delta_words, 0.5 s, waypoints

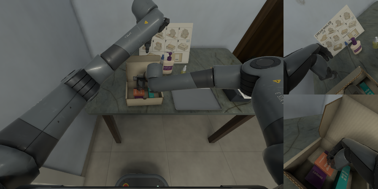R -16 531 500, -18 98 -11, -24 7 97, 0, tips 17 39 121, 24 51 124, 6 47 121, -13 47 118. L 32 309 604, 0 100 0, -7 0 -100, 49, tips 17 -14 124, 27 -80 125, 6 -80 124, -16 -81 121. Base. Head 0 50. Camera 1333, 0 76 65, 100 0 0

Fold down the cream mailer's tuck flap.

R right 3 down 20 near 5 tipnear 2t500501500i500501500m500506503r499505503 L right 6 down 15 near 31 ccw 3 open 1t500500500i500500500m500499500r500501500 B500500500 E500499
